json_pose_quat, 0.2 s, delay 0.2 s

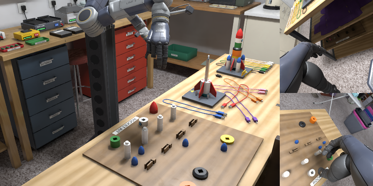R 429 -489 1069, 0 0 -100, 26 -96 0, 32, tips 15 23 125, 23 70 126, 6 70 126, -10 40 66, -21 39 59. L 125 254 797, 0 0 -100, -100 0 0, 96, tips 15 12 123, 21 -106 124, 4 -106 125, -13 -107 122, -28 -104 102. Base. Camera 730 -1396 1428, -35 82 -45, 92 39 -1
{"right": {"position": [0.429, -0.489, 1.069], "rotation": [0.001, -0.991, -0.133, 0.001], "gripper": 0.032, "thumb": [0.015, 0.023, 0.125], "index": [0.023, 0.070, 0.126], "middle": [0.006, 0.070, 0.126], "ring": [-0.010, 0.040, 0.066], "little": [-0.021, 0.039, 0.059]}, "left": {"position": [0.125, 0.254, 0.797], "rotation": [0.000, 0.706, -0.709, -0.001], "gripper": 0.096, "thumb": [0.015, 0.012, 0.123], "index": [0.021, -0.106, 0.124], "middle": [0.004, -0.106, 0.125], "ring": [-0.013, -0.107, 0.122], "little": [-0.028, -0.104, 0.102]}, "base": [0.000, 0.000, 0.000]}

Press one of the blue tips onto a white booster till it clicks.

{"right": {"position": [0.429, -0.490, 1.069], "thumb": [0.015, 0.022, 0.125]}, "base": [0.005, -0.098, -0.002]}
